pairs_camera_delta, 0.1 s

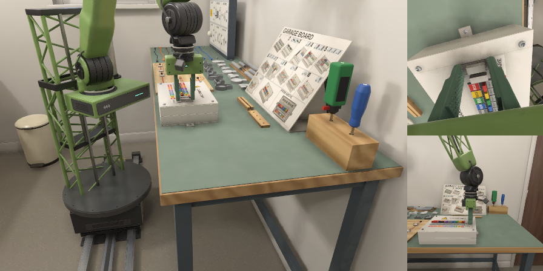R -59 -116 907, 1 90 44, -98 9 -16, 37. Base. Camera 377, 0 -90 -45

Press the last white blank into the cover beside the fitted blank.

position x=+0 y=-29 z=-15 rotation rx=+0.0 ry=-0.1 rz=+0.1 | base forward=+0 left=+0 turn_left=+0.0
